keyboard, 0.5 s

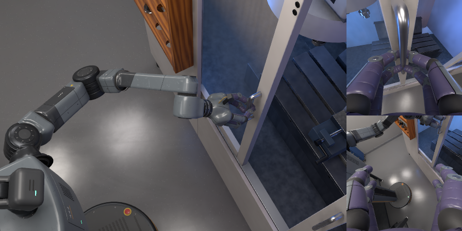R -37 1129 90, -18 61 77, 97 24 4, 151, tips 22 -87 176, 22 87 176, -22 87 176, -22 -87 176. L 194 1283 574, 83 53 17, 19 1 -98, 0, tips 23 3 174, 22 -5 175, -22 -13 173, -22 8 173. Camera 2626, -5 91 40, 100 6 0

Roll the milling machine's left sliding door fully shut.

R> s1 L> d31 s63 e2
